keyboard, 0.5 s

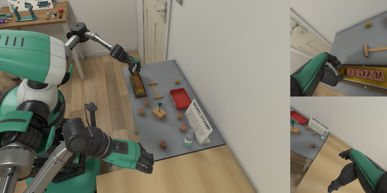R -54 539 242, 0 100 0, 100 0 10, 96, tips 15 -12 123, 21 106 124, 4 106 125, -13 107 122, -28 104 102. L -75 720 905, 0 100 0, -68 0 -73, 18, tips 15 -31 124, 23 -64 125, 5 -63 124, -10 -40 62, -22 -40 57. Camera 765, -1 72 69, 100 1 0

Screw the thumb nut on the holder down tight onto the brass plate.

L> s1 e55 x15 thumb -1 8 5 index 1 -3 1 middle 0 -3 2 ring 0 0 -4 little 0 -1 -4
